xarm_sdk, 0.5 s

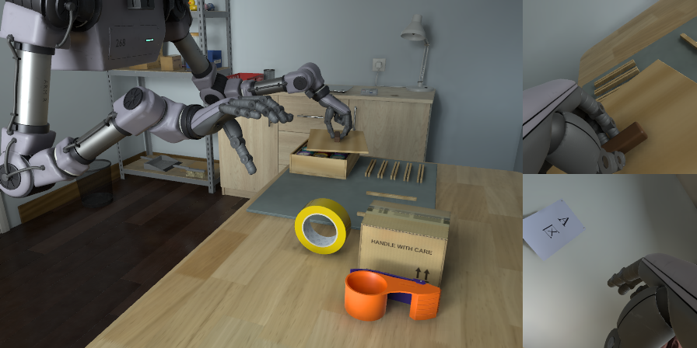R 475 -245 296, 80 -29 -53, 53 -7 84, 96, tips 15 -12 123, 26 105 124, 5 106 125, -16 106 122, -40 102 103. L 510 478 126, 0 0 -100, -99 -11 0, 12, tips 15 -33 124, 22 -60 125, 5 -60 125, -12 -43 56, -28 -40 51. Base. Camera 674 -913 496, -28 90 -35, 96 29 -2
right.set_servo_cartesian([475.0, -245.0, 295.5, 122.2, 5.4, 73.5])
right.set_gripper_position(850)
right.move_thumb(15.0, -12.0, 123.1)
right.move_index(25.9, 105.4, 124.4)
right.move_middle(5.0, 106.3, 125.3)
right.move_ring(-16.1, 106.2, 121.7)
right.move_little(-39.7, 102.0, 103.2)
left.set_servo_cartesian([510.4, 477.7, 126.1, -179.9, -0.2, -83.4])
left.set_gripper_position(108)
left.move_thumb(15.4, -33.0, 123.8)
left.move_index(21.6, -60.3, 125.2)
left.move_middle(5.0, -60.1, 124.8)
left.move_ring(-11.8, -42.7, 56.0)
left.move_little(-27.7, -40.0, 50.5)
base.move(0.0, 0.0, 0.0)

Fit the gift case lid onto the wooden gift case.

right.set_servo_cartesian([475.2, -244.8, 295.5, 122.2, 5.4, 73.5])
left.set_servo_cartesian([476.4, 500.0, 109.4, -179.9, 0.0, -94.8])
left.set_gripper_position(3)
left.move_thumb(18.9, -58.1, 113.7)
left.move_index(20.6, -46.2, 120.0)
left.move_middle(5.0, -47.3, 118.8)
left.move_ring(-11.7, -43.0, 56.0)
left.move_little(-27.5, -40.2, 50.2)
